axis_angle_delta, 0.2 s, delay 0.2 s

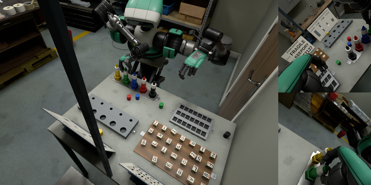R 408 9 967, 0 0 -100, -21 -98 0, 22, tips 7 28 123, 25 64 125, 7 67 125, -10 42 56, -22 41 51. L 387 363 1072, 0 0 -100, -91 42 0, 47, tips 15 -16 125, 24 -78 126, 7 -77 125, -10 -40 66, -21 -39 60. Base. Camera 1084 399 1639, -61 -26 -75, -43 90 3

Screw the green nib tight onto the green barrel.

right position: 0.0 0.0 3.2; rotation: 0.04 -0.04 1.00 1.0; gripper: 4.2; thumb: 0.6 -1.2 0.0; index: -0.1 1.1 0.0; middle: 0.0 1.0 0.0; ring: 0.0 -0.3 0.3; little: 0.1 -0.2 0.3
left position: 0.0 7.0 -0.4; rotation: 0.71 -0.19 -0.68 0.1; gripper: 4.6; thumb: 0.0 -0.1 0.0; index: 0.0 0.0 0.0; middle: 0.0 0.0 0.0; ring: 0.0 0.0 -0.1; little: 0.0 0.0 0.0
base: 0.0 0.0 0.0
